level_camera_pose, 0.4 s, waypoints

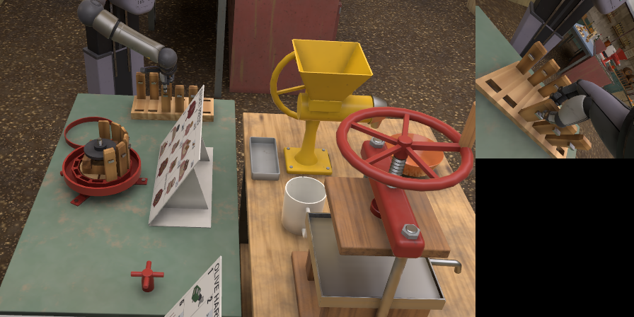R -205 1090 1857, 0 100 0, -5 0 100, 10, tips 13 26 105, 20 50 106, 5 49 106, -8 34 55. Base. Camera 1225, 4 60 80, 100 -6 0
R449772714500600500495500600010t500500500i500500500m500500500r500500500 B500500500

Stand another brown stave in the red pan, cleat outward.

R449772714500600500495500600000t500503500i500497499m500498499
